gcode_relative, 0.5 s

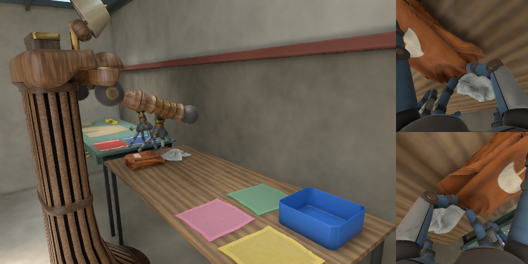R 573 208 121, 1 26 -97, 4 96 26, 33, tips 0 -27 179, 146 0 157, 0 26 179, -141 0 162. L 581 370 121, -1 -26 -97, 5 96 -26, 33, tips 0 27 179, 145 0 159, 0 -26 179, -146 0 157. Base. Camera -379 -1419 649, 62 75 -22, 77 -64 -4

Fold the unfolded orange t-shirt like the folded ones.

T1 G91 G1 X-2.8 Y5.8 Z-13.5 A-1.2 B-0.1 C0.0 S33.1
T1 M100 (ring) -1.1 0.0 -0.4
T2 G91 G1 X-2.4 Y-7.3 Z-14.5 A1.1 B-0.2 C0.1 S33.5
